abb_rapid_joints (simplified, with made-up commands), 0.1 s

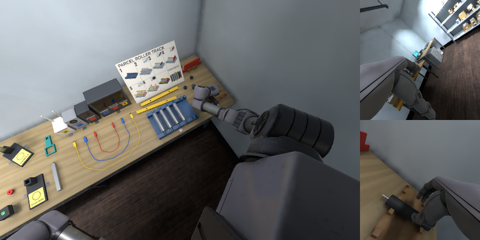R joints -5 28 66 -19 -82 116, 268 -641 73, -10 -21 -97, -38 -89 23, 37, tips 15 21 124, 23 73 125, 5 73 125, -11 40 66, -27 38 59. L joints 20 10 80 -54 -109 75, 436 496 297, -26 37 -89, 11 -91 -41, 96, tips 15 12 123, 26 -105 124, 5 -106 125, -16 -106 122, -40 -102 103. Torso joints 636. Base. Head -60 68. Camera 189 -49 924, 19 -32 -93, -87 -50 0
T_ROB_R: MoveAbsJ [-5.0,28.0,66.1,-18.6,-81.9,116.5], v10, fine, tool0;
T_ROB_R: g_MoveTo 36.8;
T_ROB_R: Set_thumb [14.7,20.8,124.0];
T_ROB_R: Set_index [22.8,72.5,125.0];
T_ROB_R: Set_middle [5.0,72.8,125.4];
T_ROB_R: Set_ring [-11.3,40.1,65.6];
T_ROB_R: Set_little [-27.1,37.8,59.3];
T_ROB_L: MoveAbsJ [20.0,10.1,79.9,-54.4,-108.8,75.5], v10, fine, tool0;
T_ROB_L: g_MoveTo 96.0;
T_ROB_L: Set_thumb [15.0,12.0,123.1];
T_ROB_L: Set_index [25.9,-105.4,124.4];
T_ROB_L: Set_middle [5.0,-106.2,125.3];
T_ROB_L: Set_ring [-16.1,-106.4,121.7];
T_ROB_L: Set_little [-39.7,-102.0,103.2];
Set_torso [635.9];
Set_base [0.0,0.0,0.0];
Set_head [-60.0,68.0];

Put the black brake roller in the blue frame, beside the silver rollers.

T_ROB_R: MoveAbsJ [-5.1,28.1,65.8,-18.6,-81.5,116.7], v30, fine, tool0;
T_ROB_R: g_MoveTo 37.0;
T_ROB_R: Set_thumb [14.7,20.6,124.0];
T_ROB_R: Set_index [22.5,71.7,125.0];
T_ROB_R: Set_ring [-11.4,40.1,65.0];
T_ROB_R: Set_little [-27.1,37.7,59.0];
T_ROB_L: Set_thumb [15.0,11.9,123.1];
